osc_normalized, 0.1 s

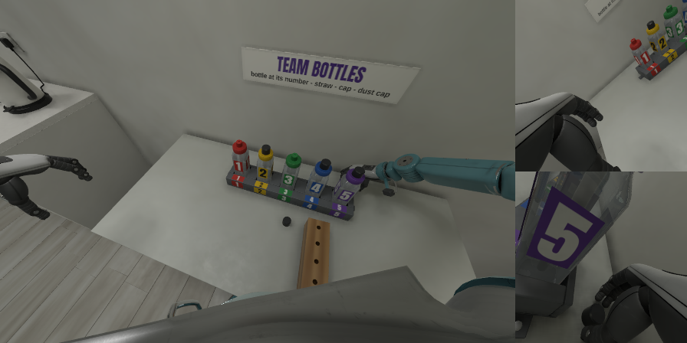R 453 -462 25, 0 0 -100, 86 51 0, 42, tips 15 19 125, 21 75 125, 4 76 125. L 397 373 293, 0 0 -100, -90 43 0, 85, tips 15 3 124, 21 -97 125, 4 -97 125. Base. Camera 127 -13 622, 61 -11 -78, -18 -98 0

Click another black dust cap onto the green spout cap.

[0.000, -0.002, -0.014, -0.003, -0.013, 0.013, 0.32, 0.000, 0.017, 0.001, 0.000, -0.019, 0.000, 0.000, -0.012, 0.000, 0.000, 0.000, 0.000, 0.000, 0.000, 0.000, -0.76, 0.000, 0.000, 0.000, 0.000, 0.000, 0.000, 0.000, 0.000, 0.000, 0.000, 0.000, 0.000]
